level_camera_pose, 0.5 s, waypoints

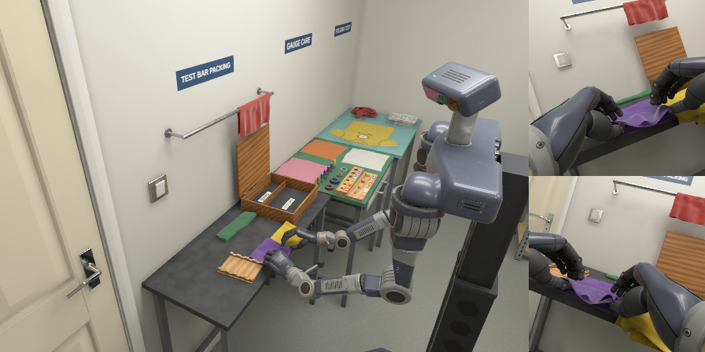R 102 1006 1223, -78 62 -9, -60 -72 35, 10, tips 15 34 124, 21 60 125, 4 59 125, -12 60 122, -28 62 109. L 52 1005 1139, -31 61 73, 60 72 -35, 10, tips 15 -34 124, 21 -60 125, 4 -59 125, -13 -60 122, -28 -62 109. Base. Camera 1831, 1 48 88, 100 -1 0
R525751556422562491440428535010t500500500i500500500m500500500r500500500l500500500 L513751535469561573560572465010t500500500i500500500m500500500r500500500l500500500 B500500500

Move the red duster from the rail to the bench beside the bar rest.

R524749557422562491440428535024t500493500i500506500m500507500r500507500l500506500 L511749536469561573560572465024t500507500i500493500m500493500r500493500l500493500
